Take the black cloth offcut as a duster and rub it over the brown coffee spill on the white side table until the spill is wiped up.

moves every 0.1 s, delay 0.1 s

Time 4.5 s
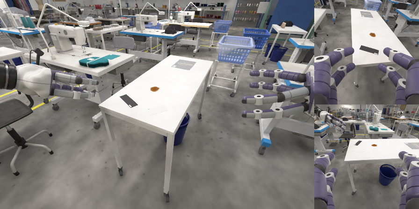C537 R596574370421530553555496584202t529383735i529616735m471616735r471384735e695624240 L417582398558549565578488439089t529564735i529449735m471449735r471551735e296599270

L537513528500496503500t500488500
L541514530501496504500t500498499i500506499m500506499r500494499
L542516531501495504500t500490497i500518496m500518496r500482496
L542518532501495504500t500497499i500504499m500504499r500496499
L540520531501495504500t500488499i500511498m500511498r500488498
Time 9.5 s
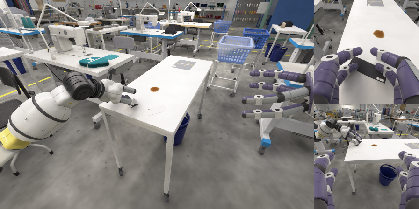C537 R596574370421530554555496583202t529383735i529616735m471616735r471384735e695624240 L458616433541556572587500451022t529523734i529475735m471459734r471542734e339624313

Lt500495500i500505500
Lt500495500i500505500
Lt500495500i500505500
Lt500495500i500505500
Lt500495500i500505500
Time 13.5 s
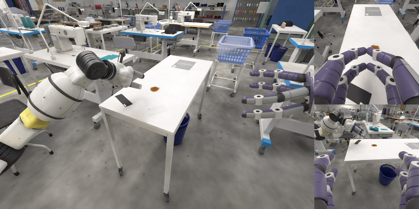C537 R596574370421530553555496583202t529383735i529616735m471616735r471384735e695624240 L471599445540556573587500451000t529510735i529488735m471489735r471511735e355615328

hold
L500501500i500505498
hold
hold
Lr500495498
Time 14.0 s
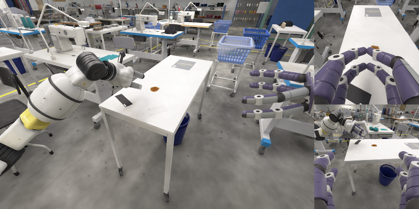C537 R596574370421530554555496583202t529383735i529616735m471616735r471384735e695624240 L471599445541555573587500451000t529511735i529489735m471489735r471511735e355616328

hold
Lt500498499i500504498m500504498r500496498
hold
hold
L496499498t500501499i500500499m500500499r500500499
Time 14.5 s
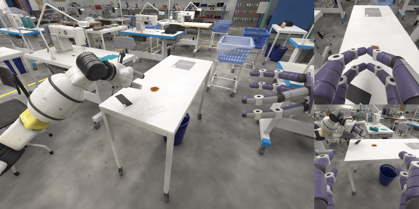C537 R596574370421530554555496583202t529383735i529616735m471616735r471384735e695624240 L471599445541555573587500451000t529511735i529489735m471489735r471511735e354616328

L490498495t500517500i500484500m500484500r500516500
L481499490500501500500t500530500i500467500m500467500r500533500
L473501485t500534500i500463500m500463500r500536500e476503484
L466505482499502500500t500523500i500474500m500474500
L464510481
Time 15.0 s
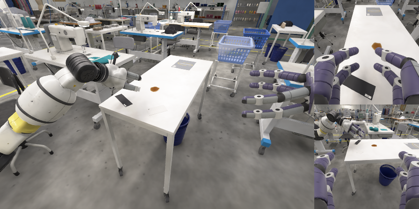C537 R596574370421530554555496583202t529383735i529616735m471616735r471384735e695624240 L463599440541555573587500451060t529543735i529457735m471457735r471542735e348616324

L466511483499502501500t500503500i500497500m500497500r500503500
L474510486
L484507491i500501500
L490505495
Lt500499500m500501500r500499500
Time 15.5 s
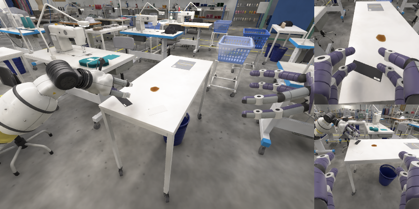C537 R596574370421530554555496583202t529383735i529616735m471616735r471384735e695624240 L449604432542556572586501449073t529549735i529451735m471451735r471549735e333617312

L498501500499500500500
hold
hold
L501503501
L503507504
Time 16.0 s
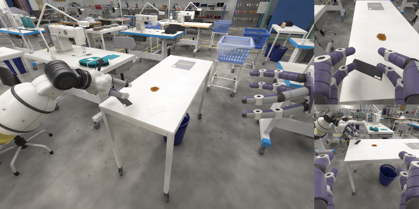C537 R596574370421530554555496583202t529383735i529616735m471616735r471384735e695624240 L448604432542556571586500449071t529548735i529451735m471452735r471548735e332617311

L504513506
L504516506
L503518505
L501517504
L501514502
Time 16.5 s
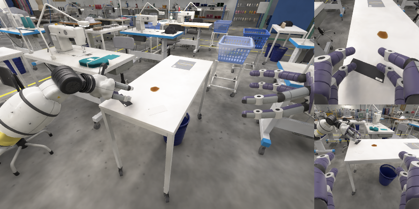C537 R596574370421530554555496583202t529383735i529616735m471616735r471384735e695624240 L450612435542556571586500449071t529548735i529451735m471452735r471548735e333620311

L500510500
L500507499
L500505499
L500504500
hold
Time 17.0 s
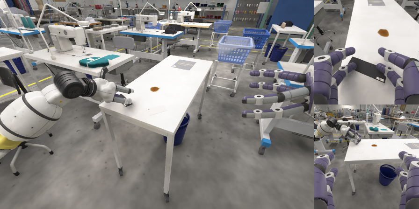C537 R596574370421530554555496583202t529383735i529616735m471616735r471384735e695624240 L450615435543556571586500449071t529548735i529451735m471451735r471548734e333622309

Lm500501500
hold
Lt500495500i500506500m500505500r500495500
hold
Lt500495500i500506500
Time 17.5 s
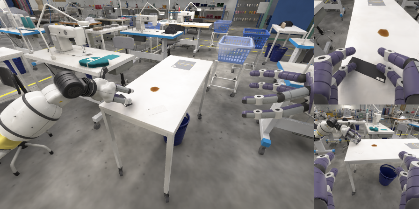C537 R596574370421530554555496583202t529383735i529616735m471616735r471384735e695624240 L450615435543556571586500449066t529546735i529454735m471453735r471547735e333622309

Lt500495500i500506500m500505500r500495500
L500505500t500495500i500506500m500505500r500495500
Lt500495500i500506500m500505500r500495500
Lt500495500i500506500m500506500r500495500
Lt500495500i500506500m500506500r500495500
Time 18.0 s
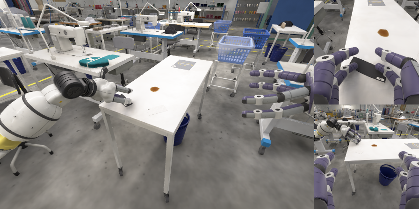C537 R596574370421530554555496583202t529383735i529616735m471616735r471384735e695624240 L450615435543556571586500449049t529538735i529463735m471457735r471543735e333622309

Lt500495500i500506500m500506500r500494500
Lt500495500i500506500m500506500
Lt500495500i500506500m500506500r500494500
Lt500495500i500506499m500507499r500494499
Lt500495500i500506499m500507499r500494499
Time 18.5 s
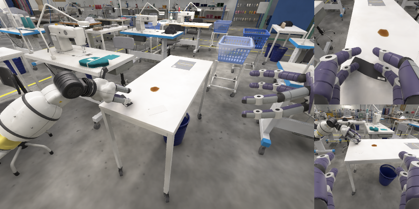C537 R596574370421530554555496583202t529383735i529616735m471616735r471384735e695624240 L450615435543556571586500449033t529530734i529472735m471462735r471538735e333622309

Lt500495500i500506499m500507499r500494499
Lt500495500i500504500r500495500
Lt500495500i500504501m500506500r500495500
Lt500495500i500504501m500505500
Lt500495500i500505500m500505500r500495500
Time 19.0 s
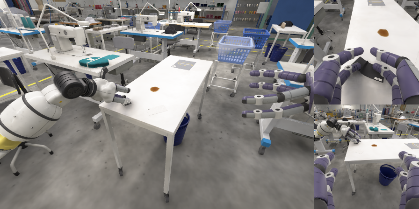C537 R596574370421530554555496583202t529383735i529616735m471616735r471384735e695624240 L450615435543556571586500449018t529522734i529478735m471469735r471533735e332622309

Lt500495500i500506500m500506500r500495500
Lt500495500i500506500r500495500
Lt500495500i500505500m500506500r500495500
Lt500495500i500506500m500506500r500494500
Lt500495500i500506500m500506500r500494500
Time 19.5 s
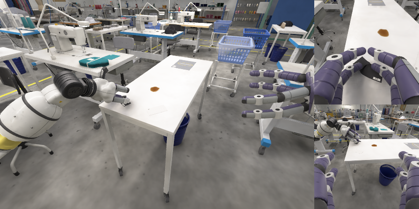C537 R596574370421530554555496583202t529383735i529616735m471616735r471384735e695624240 L450615435543556571586500449002t529514735i529486735m471474735r471529735e333622309

Lt500495500i500506500m500506500r500494500
Lt500495500i500506500m500507500r500494500
L500505501t500494499i500506499m500507499r500494499
Lt500494499m500507499r500493499
Lm500507499r500494500
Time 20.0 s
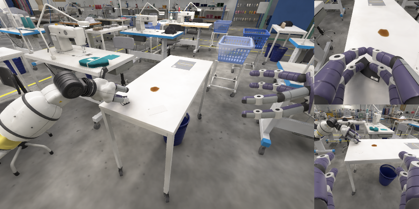C537 R596574370421530554555496583202t529383735i529616735m471616735r471384735e695624240 L450615435542556571586501449000t529511736i529489737m471480735r471521735e333622309

Lm500507499r500495500
Lm500507499r500495500
Lm500506500r500495500
Lm500506500r500495500
Lm500506500r500494500
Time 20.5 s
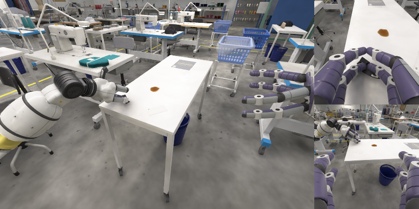C537 R596574370421530554555496583202t529383735i529616735m471616735r471384735e695624240 L450615435542556571586500449000t529510736i529489737m471487735r471515735e333622309

L500504501m500507499r500493499
Lm500508499r500493499
Lt500493497i500509496m500507497r500493497
Lt500485493i500522490m500519491r500481491
Lt500475487i500536481m500533482r500467483
